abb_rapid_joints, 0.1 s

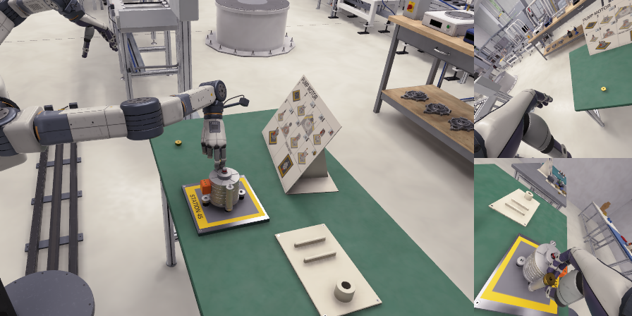R joints 101 44 -112 65 82 -112 144, 578 -457 994, 0 -1 -100, -61 -79 1, 19, tips 13 29 124, 24 64 125, 6 62 125, -10 43 56, -22 42 51. L joints 116 34 -79 110 83 -97 74, 495 86 1226, 0 0 -100, -100 0 0, 96, tips 15 12 123, 21 -106 124, 4 -106 125, -13 -107 122, -28 -104 102. Torso joints 693. Camera -127 -1220 1714, 60 58 -56, 71 -70 4
T_ROB_R: MoveAbsJ [101.0,43.8,-111.9,65.0,82.1,-111.8,144.0], vmax, fine, tool0;
T_ROB_R: g_MoveTo 18.8;
T_ROB_R: Set_thumb [13.0,29.3,124.0];
T_ROB_R: Set_index [24.0,64.4,125.3];
T_ROB_R: Set_middle [6.2,61.8,124.7];
T_ROB_R: Set_ring [-10.4,42.9,55.6];
T_ROB_R: Set_little [-21.9,41.5,51.0];
T_ROB_L: MoveAbsJ [116.3,34.4,-79.2,109.8,83.3,-97.3,74.2], vmax, fine, tool0;
T_ROB_L: g_MoveTo 96.0;
T_ROB_L: Set_thumb [15.1,12.0,123.1];
T_ROB_L: Set_index [21.1,-105.7,124.2];
T_ROB_L: Set_middle [4.0,-106.2,125.3];
T_ROB_L: Set_ring [-12.5,-106.9,121.5];
T_ROB_L: Set_little [-28.1,-104.4,102.2];
Set_torso [693.4];

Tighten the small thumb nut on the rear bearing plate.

T_ROB_R: MoveAbsJ [100.9,43.8,-111.8,64.5,82.2,-111.4,143.6], vmax, fine, tool0;
T_ROB_R: g_MoveTo 24.5;
T_ROB_R: Set_thumb [13.0,26.3,124.0];
T_ROB_R: Set_index [24.0,68.4,125.3];
T_ROB_R: Set_middle [6.2,65.8,124.7];
T_ROB_R: Set_ring [-10.1,42.4,55.7];
T_ROB_R: Set_little [-21.5,41.5,50.9];
T_ROB_L: MoveAbsJ [116.3,34.4,-79.3,109.7,83.2,-97.3,74.2], vmax, fine, tool0;
